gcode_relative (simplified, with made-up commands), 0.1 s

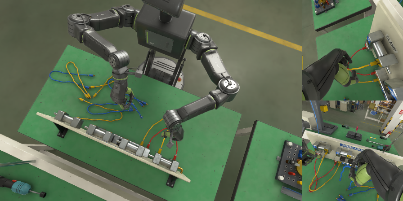R 508 23 1232, 6 41 -91, 99 -11 1, 0, tips 18 38 107, 19 52 108, 6 46 62, -10 43 56, -22 42 51. L 573 248 1085, 31 -38 -87, 12 -89 43, 15, tips 17 -26 107, 17 -68 108, 7 -44 74, -10 -40 66, -21 -39 59. Base. Camera 653 189 2110, -22 -9 -97, -39 92 0

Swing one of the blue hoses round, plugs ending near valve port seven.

T1 G91 G1 X7.1 Y6.5 Z-15.8 A0.1 B0.4 C-1.8 S0.0
T2 G91 G1 X0.0 Y0.0 Z0.0 A0.0 B0.0 C0.0 S15.3
